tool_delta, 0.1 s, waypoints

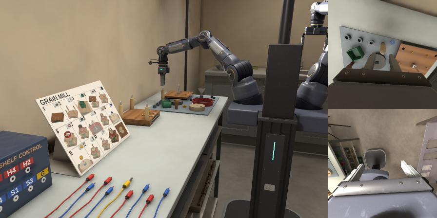R 900 75 1667, 0 100 0, 94 0 -35, 110. L -7 331 1875, 0 100 0, 20 0 98, 39. Base. Camera 474, 0 27 96, 100 0 0

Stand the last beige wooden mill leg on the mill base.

R500501500500500500500 L500500550500500501500 B500500500
